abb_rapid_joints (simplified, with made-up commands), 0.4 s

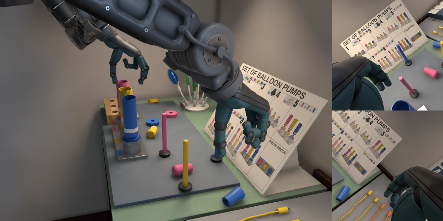R joints 54 90 -85 102 82 -23 0, 464 -488 1015, 0 -1 -100, 97 26 0, 59, tips 15 10 124, 24 84 125, 6 84 125, -10 40 66. L joints 30 15 -76 122 1 -102 71, 325 -64 1035, -6 -1 -100, -99 12 5, 61, tips 15 -9 124, 24 -85 125, 6 -85 125, -10 -40 66. Torso joints 532. Base. Camera 209 -912 1285, 25 89 -38, 96 -27 -1
T_ROB_R: MoveAbsJ [53.7,90.0,-84.7,102.5,82.0,-22.8,-0.1], v10, fine, tool0;
T_ROB_R: g_MoveTo 59.1;
T_ROB_R: Set_thumb [15.0,9.6,124.4];
T_ROB_R: Set_index [23.5,83.7,125.3];
T_ROB_R: Set_middle [6.2,83.8,125.3];
T_ROB_R: Set_ring [-10.1,40.0,65.7];
T_ROB_L: MoveAbsJ [29.5,14.7,-75.8,122.0,0.7,-102.1,71.5], v10, fine, tool0;
T_ROB_L: g_MoveTo 61.4;
T_ROB_L: Set_thumb [14.7,-8.5,124.5];
T_ROB_L: Set_index [24.0,-84.9,125.4];
T_ROB_L: Set_middle [6.3,-84.9,125.2];
T_ROB_L: Set_ring [-9.7,-40.1,66.2];
Set_torso [532.0];
Set_base [0.0,0.0,0.0];

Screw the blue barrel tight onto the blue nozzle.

T_ROB_R: g_MoveTo 59.4;
T_ROB_R: Set_thumb [14.7,9.4,124.4];
T_ROB_R: Set_ring [-10.1,39.9,65.8];
T_ROB_L: MoveAbsJ [27.0,16.3,-79.1,118.6,-6.1,-97.5,75.5], v100, fine, tool0;
T_ROB_L: g_MoveTo 61.5;
T_ROB_L: Set_thumb [14.5,-8.4,124.5];
T_ROB_L: Set_index [23.9,-84.3,125.3];
T_ROB_L: Set_middle [6.3,-85.1,125.2];
T_ROB_L: Set_ring [-9.8,-40.0,65.4];
